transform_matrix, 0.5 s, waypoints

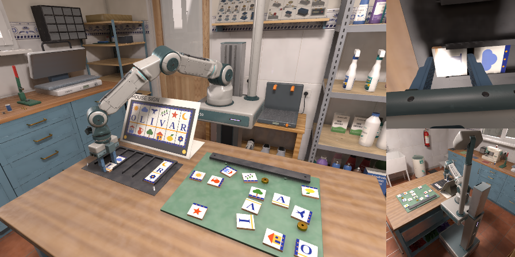R 672 -258 17, 1 0 -100, -100 -2 -1, 49. Base. Camera 1148 423 531, -79 -44 -43, -47 88 -3
matrix: 0.023 -1.000 0.010 0.672 -1.000 -0.023 0.001 -0.258 -0.001 -0.010 -1.000 0.017; gripper: 0.049
base: 0.000 0.000 0.000

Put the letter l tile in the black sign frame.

matrix: 0.021 -1.000 0.003 0.643 -1.000 -0.021 -0.003 -0.259 0.003 -0.003 -1.000 0.016; gripper: 0.039
